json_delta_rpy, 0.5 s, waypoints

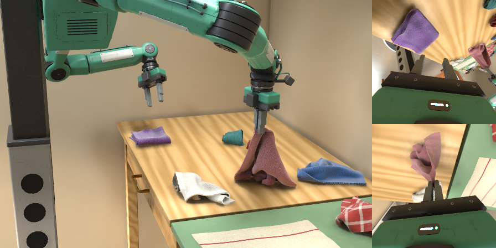R 545 -237 346, -2 1 -100, 29 -96 -2, 4. L 352 347 296, -1 -60 -80, 65 -62 45, 48. Base. Camera -76 -1675 846, 25 92 -30, 96 -26 0

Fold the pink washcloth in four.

{"right": {"position": {"x": 2.9, "y": 27.0, "z": 82.1}, "rotation": {"roll": -3.4, "pitch": 1.4, "yaw": 13.2}}, "left": {"position": {"x": 17.5, "y": -16.9, "z": 11.2}, "rotation": {"roll": -6.5, "pitch": 8.8, "yaw": 7.6}, "grip": 0.46}}
